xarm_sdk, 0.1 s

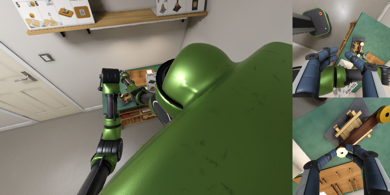R 580 -468 961, 7 4 -100, 84 54 7, 18, tips 0 -18 144, 12 17 146, -12 17 145. L 466 -249 1258, -1 0 -100, 94 -33 -1, 16, tips 0 17 146, 12 -16 146, -12 -16 147. Base. Head -54 57. Camera 76 -60 1814, 32 -43 -84, -81 -59 0
right.set_servo_cartesian([580.0, -468.2, 960.9, 175.8, 0.3, 122.9])
right.set_gripper_position(121)
right.move_thumb(0.0, -18.1, 144.4)
right.move_index(11.5, 17.0, 145.8)
right.move_middle(-11.5, 16.7, 145.1)
left.set_servo_cartesian([466.3, -248.6, 1258.4, -179.6, 0.1, 70.7])
left.set_gripper_position(111)
left.move_thumb(0.0, 17.5, 145.9)
left.move_index(11.5, -16.0, 146.4)
left.move_middle(-11.5, -16.2, 146.6)
base.move(0.0, 0.0, 0.0)
head.move(-53.6, 57.4)

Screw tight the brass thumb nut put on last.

right.set_servo_cartesian([580.0, -465.9, 961.4, 176.2, -0.1, 94.6])
right.set_gripper_position(23)
right.move_thumb(0.0, -1.7, 137.8)
right.move_index(11.5, 5.6, 141.5)
right.move_middle(-11.5, 7.4, 142.1)
left.set_servo_cartesian([466.5, -248.2, 1258.4, -179.6, 0.2, 70.7])
left.set_gripper_position(115)
left.move_thumb(0.0, 16.7, 145.9)
left.move_index(11.5, -16.3, 146.5)
left.move_middle(-11.5, -16.5, 146.6)
base.move(0.1, 0.0, 0.0)
